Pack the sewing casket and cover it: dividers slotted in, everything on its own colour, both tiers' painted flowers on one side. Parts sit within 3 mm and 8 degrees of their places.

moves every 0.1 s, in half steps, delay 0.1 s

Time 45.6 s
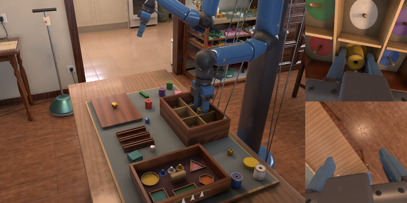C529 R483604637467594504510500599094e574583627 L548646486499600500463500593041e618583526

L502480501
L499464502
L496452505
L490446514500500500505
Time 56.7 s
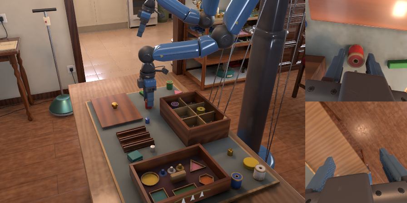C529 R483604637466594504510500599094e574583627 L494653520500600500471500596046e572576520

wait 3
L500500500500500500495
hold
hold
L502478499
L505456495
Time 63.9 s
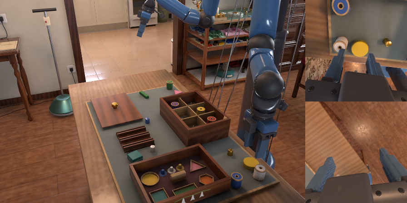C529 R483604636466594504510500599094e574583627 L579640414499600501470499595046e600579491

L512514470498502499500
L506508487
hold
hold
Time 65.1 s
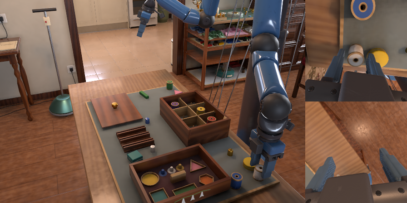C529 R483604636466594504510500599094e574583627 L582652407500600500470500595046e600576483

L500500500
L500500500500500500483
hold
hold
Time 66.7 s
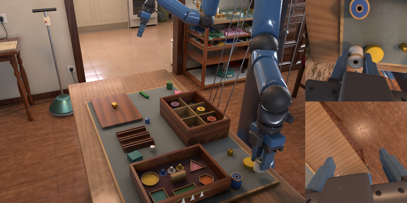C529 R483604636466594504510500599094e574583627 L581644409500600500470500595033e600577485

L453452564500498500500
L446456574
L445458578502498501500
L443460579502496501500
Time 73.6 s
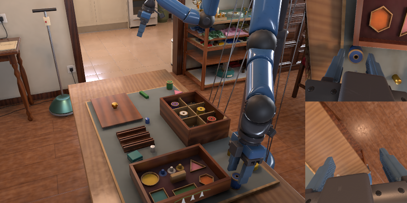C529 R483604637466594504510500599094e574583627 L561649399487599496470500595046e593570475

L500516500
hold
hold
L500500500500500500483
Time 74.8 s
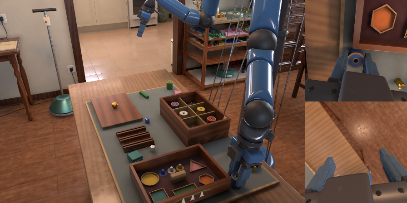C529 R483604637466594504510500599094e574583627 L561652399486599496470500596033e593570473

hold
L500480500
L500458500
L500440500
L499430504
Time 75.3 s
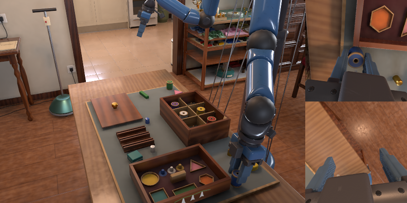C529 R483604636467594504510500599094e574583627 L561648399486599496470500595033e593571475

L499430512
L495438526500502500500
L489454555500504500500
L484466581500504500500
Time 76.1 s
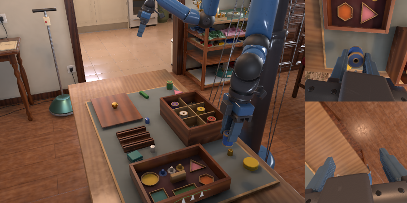C529 R483604637467594504510500599094e574583627 L557626422487599496474501597033e597580496

L479484606502506501500
L479488606502506501500
L479494606500506500500
L478500608500506500500
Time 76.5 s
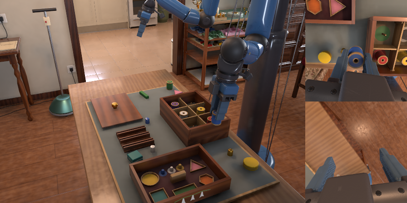C529 R483604636467594504510500599094e574583627 L552622445487599497478500598033e603583512

L479506611502506501500
L478508608
L479512606501504502500
L479516606501506502500
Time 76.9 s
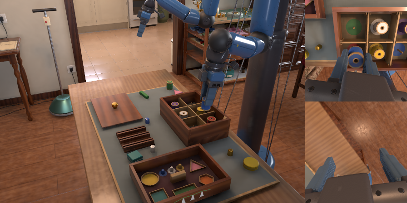C529 R483604637467594504510500599094e574583627 L547623469487599497482501598033e612584524

L479518606502506501500
L480520602502506501500
L481518590502506501500
L485516575502504501500
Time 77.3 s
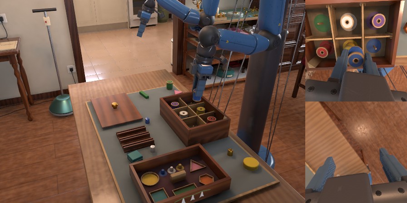C529 R483604637466594504510500599094e574583627 L543626492487599497486501599033e622583526

L490512551
L493508531502502501500
L496506515
hold
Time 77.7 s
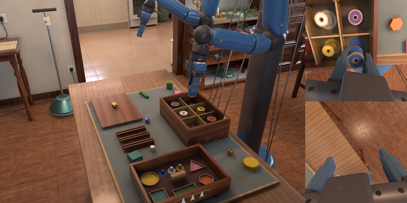C529 R483604637466594504510500599094e574583627 L541629504487599498488500599033e625582524

L500500500
hold
L500502500
L500516500
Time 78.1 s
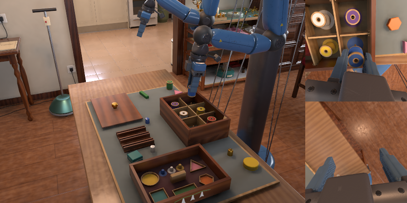C529 R483604637466594504510500599094e574583627 L540629505486599499488500599033e625582524

L502530501
L502534499499500502500
L502532499
L502528501
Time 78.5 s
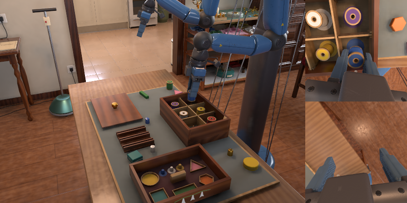C529 R483604637467594504510500599094e574583627 L541635505486599498488500599033e626582524

L500522500
L500526500
L500532500
L500528500
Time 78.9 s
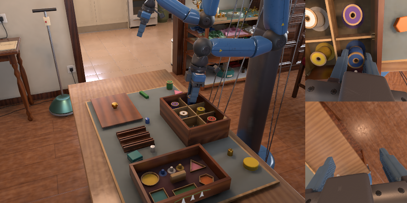C529 R483604637466594504510500599094e574583627 L541642505486599498488500599033e627582524

L500520500
hold
hold
hold
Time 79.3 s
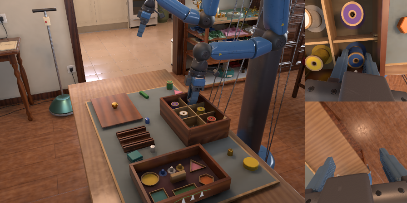C529 R483604637466594504510500599094e574583627 L541645505486599498488500599033e627582524

L500500500500500500510
L500500500500500500508
hold
hold
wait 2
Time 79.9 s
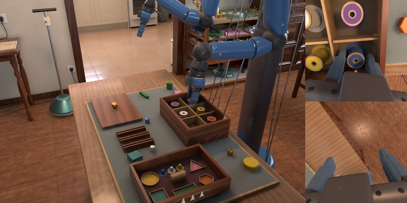C529 R483604637466594504510500599094e574583627 L541645505486599498488500599041e627582524

L500488500
L500470500
L501452502
L501438504
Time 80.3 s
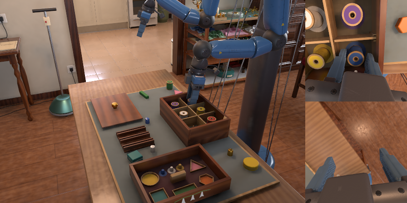C529 R483604637467594504510500599094e574583627 L540642505486599498488500599041e627582524

L495444519501498498505
L486462544501496496500
L477480568499494496500
L471492589502492494500
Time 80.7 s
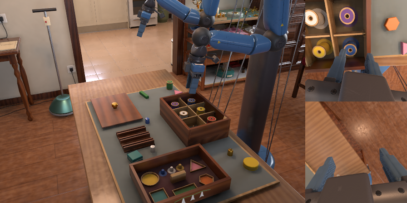C529 R483604637466594504510500599094e574583627 L539631510487599498487500599043e625582522

L468502601502492492500
L467510603502492492500
L467518603504492495500
L468524601504492495500
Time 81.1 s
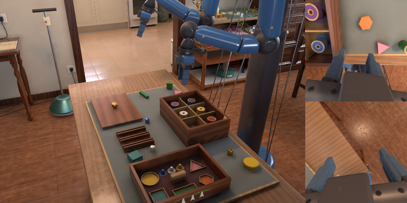C529 R483604636467594504510500599094e574583627 L532631531492600497481501598046e615584519

L468530599504492493500
L469534597504492495500
L473534590504492495500
L477532577504494495500
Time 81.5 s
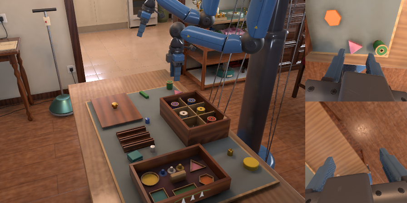C529 R483604637466594504510500599094e574583627 L525637553497600498475501597046e601584523

L482526557503496497500
L488518536502496499500
L493510519
hold
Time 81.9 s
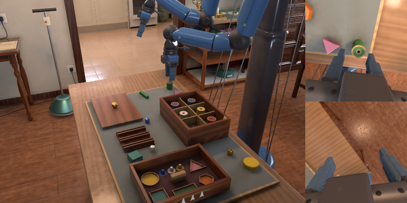C529 R482604637467594504510500599094e574583627 L521643567500600500471500596046e592582529

hold
hold
L500512500
L500526500
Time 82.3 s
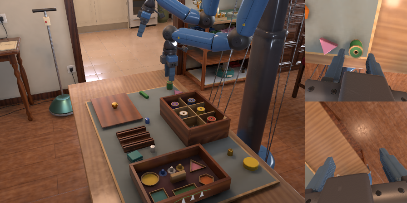C529 R483604636466594504510500599094e574583627 L521644567500600500471500596046e591582529

L500532500
L500532500
L502526501
L502516501
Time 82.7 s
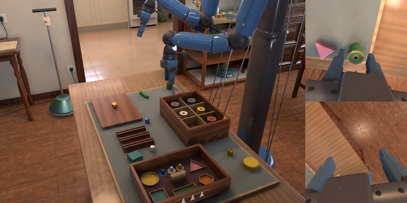C529 R483604637467594504510500599094e574583627 L521650567500600500471500596046e591582529

L500508500
hold
hold
L500498500500500500483
hold
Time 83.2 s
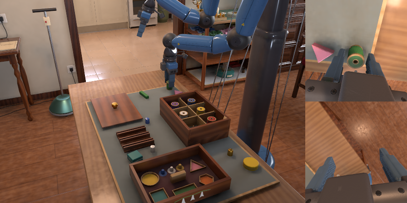C529 R483604637466594504510500599094e574583627 L521653567500600500471500596046e591582529

hold
hold
hold
hold
hold
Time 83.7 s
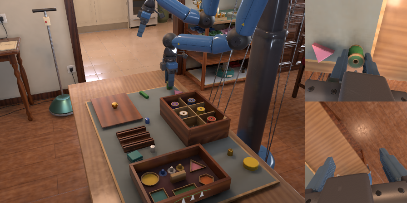C529 R483604637466594504510500599094e574583627 L521653567500600500471500596033e591582529

L500500500500500500494
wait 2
L501482496
L503462490
L504450470
L509446444
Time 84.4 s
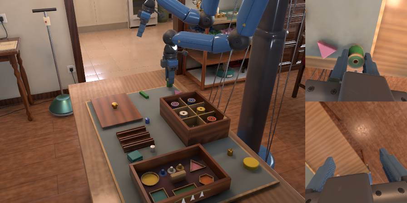C529 R482604637467594504510500599094e574583627 L521647566499600500471499596033e592582529

L513448423499498498500
L514450413
L514450406500498500500
L514452406
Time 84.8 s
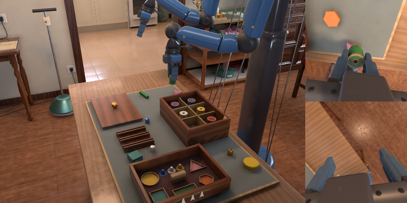C529 R483604636466594504510500599094e574583627 L524635548500600501470499595033e598583523

L514454406498498499500
L514458404
L515462400498498499500
L516470399498496499500
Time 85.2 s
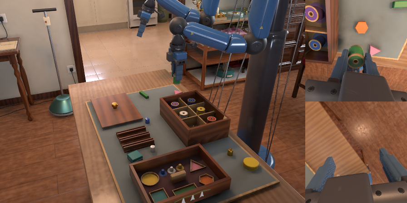C529 R483604637466594504510500599094e574583627 L527625527500600501468499595033e604584520

L514484398
L515498394498498499500
L515506394498498499500
L515510394498498499500
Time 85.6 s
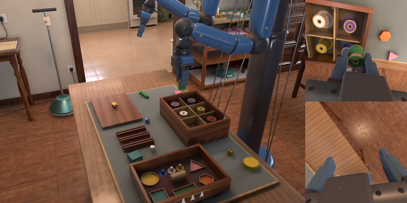C529 R483604637466594504510500599094e574583627 L531622504500600501466499594033e606584520

L513512394498498499500
L513514394498498499500
L515516394498498499500
L513518400498498499500
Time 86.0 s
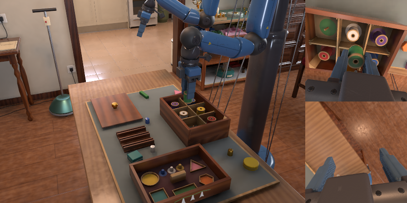C529 R483604637466594504510500599094e574583627 L534625481500600501465499594033e603584518

L512518414498498499500
L510514428
L508510450
L504506470
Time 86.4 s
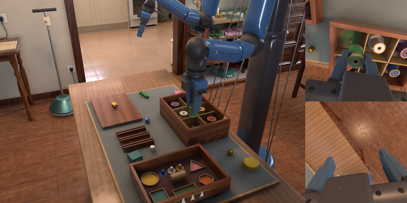C529 R483604636466594504510500599094e574583627 L536629463500600500464500593033e599583513

L502504486
L499500496500498500500
hold
hold
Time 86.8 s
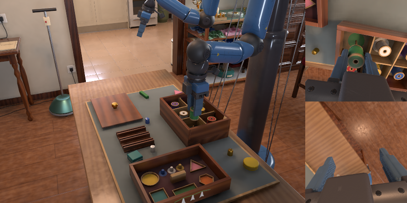C529 R483604637466594504510500599094e574583627 L537629460500600500463500593033e597583511

L500516500
L500532500
L500536500499500502500
L500534500
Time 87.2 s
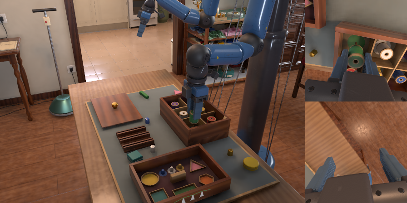C529 R483604637466594504510500599094e574583627 L537634460500600500463500593033e597583511

L502526501
L502522501
L500526500
L500532500
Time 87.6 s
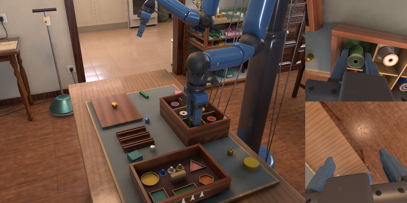C529 R483604637466594504510500599094e574583627 L537640460499600500463500593033e598583512

L500528500
L500518500
L500508500
L500502500
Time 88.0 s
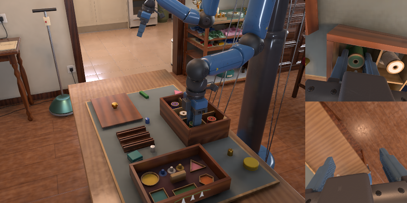C529 R483604636467594504510500599094e574583627 L537646460499600500463500593033e598583512

hold
hold
L500500500500500500510
L500500500500500500508
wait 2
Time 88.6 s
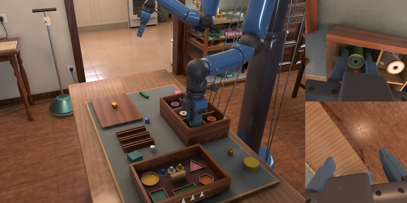C529 R483604637466594504510500599094e574583627 L537646460499600500463500593033e598583512

hold
hold
L500490500
L500470500
L501450498
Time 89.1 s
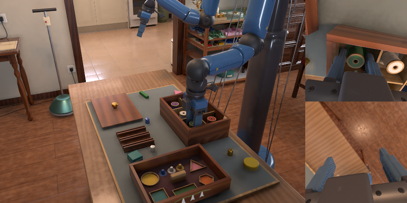C529 R483604637467594504510500599094e574583627 L537645460499600500463500593041e598583512

L500440494499500502500
L493444473498500506485
L485462444497500512500
L478478417494500515500
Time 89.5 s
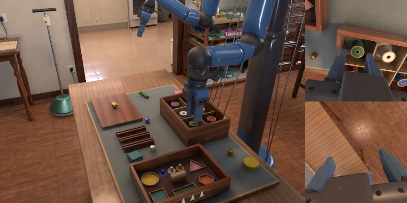C529 R483604637466594504510500599094e574583627 L536633458497600499463500593041e597583511

L472488401491500518500
L469498394490500520500
L472508392490500522500
L472518392490498522500
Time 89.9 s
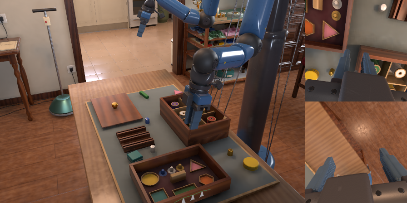C529 R483604636466594504510500599094e574583627 L530630437484598494463500593026e592580501

L473526397490498520500
L474530408493500519500
L478530421493500517500
L483524441492498512500
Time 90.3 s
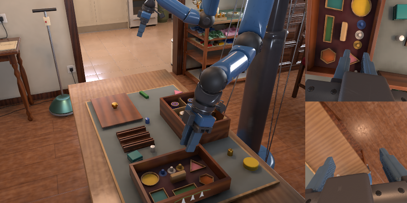C529 R483604637466594504510500599094e574583627 L524635414469594488463499593026e586575488

L489516464495500509500
L495508482
L500502494
L500500500
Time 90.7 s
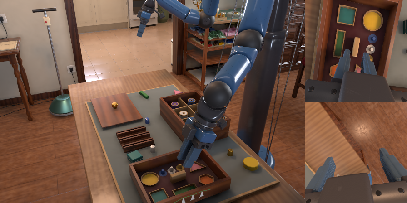C529 R483604636466594504510500599094e574583627 L521639405462591485463499593026e584571481

hold
hold
L500500500
L500502500
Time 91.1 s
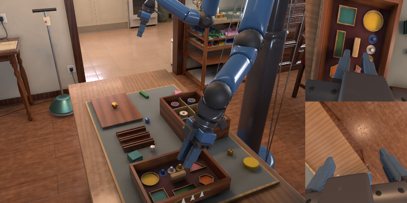C529 R483604637467594504510500599094e574583627 L521639404462591485463500593026e584571481

L494512498
L487524496
L481532493
L479536492
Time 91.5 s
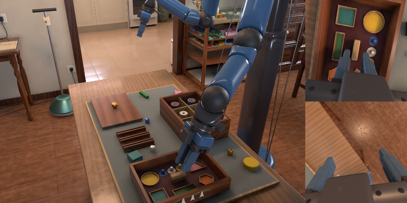C529 R483604637466594504510500599094e574583627 L519643404462591485463500593026e583570479

L487536494
L496534499
L500526500
L502516501
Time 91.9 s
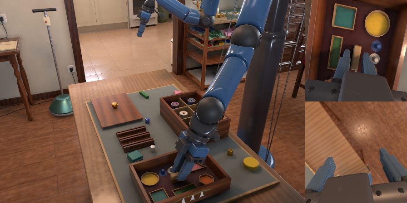C529 R482604636467594504510500599094e574583627 L517651403462591485463500593026e579566474

L502506501
hold
hold
L500500500499500502474
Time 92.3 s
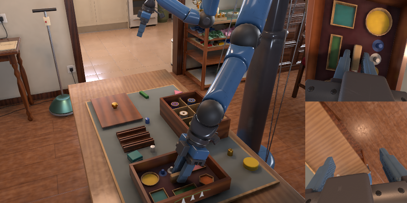C529 R483604637466594504510500599094e574583627 L517653403462591485463500593026e578564472

hold
hold
hold
hold
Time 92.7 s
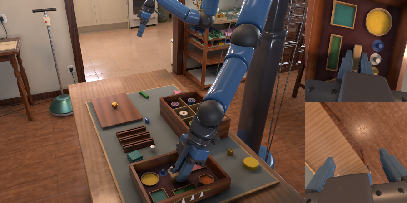C529 R483604637466594504510500599094e574583627 L517653403461591485463500593013e578565473

hold
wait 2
L500482500
L499460502500498500500
L500428508498492499500
